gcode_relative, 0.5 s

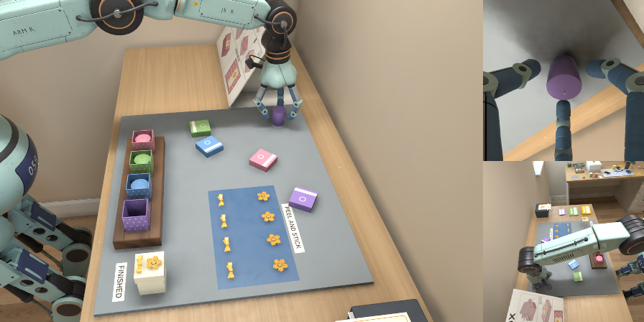R 710 21 48, 8 -4 -100, 98 17 7, 55, tips 0 -36 147, 30 18 147, -31 18 146. Base. Camera 429 -859 673, 15 74 -66, 98 -19 1

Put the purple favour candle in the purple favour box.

G91 G1 X-0.1 Y-0.1 Z-0.3 A0.0 B0.0 C0.0 S37.6
M100 (thumb) 0.0 11.0 0.0
M100 (index) -8.7 -5.1 0.1
M100 (middle) 6.6 -3.5 -0.1
